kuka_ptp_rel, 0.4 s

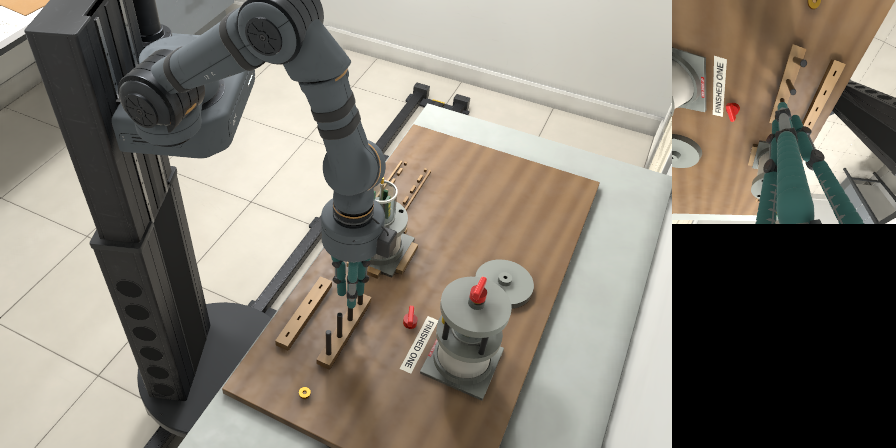R joints 80 -61 44 117 -5 22 26, 407 -258 111, 0 0 -100, -77 -64 0, 21. Torso joints 908. Base. Camera 482 -1013 1070, -9 69 -72, 99 13 0

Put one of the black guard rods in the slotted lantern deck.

PTP_REL {A1 0.01, A2 0.01, A3 1.87, A4 -0.38, A5 0.45, A6 -1.70, A7 0.40}
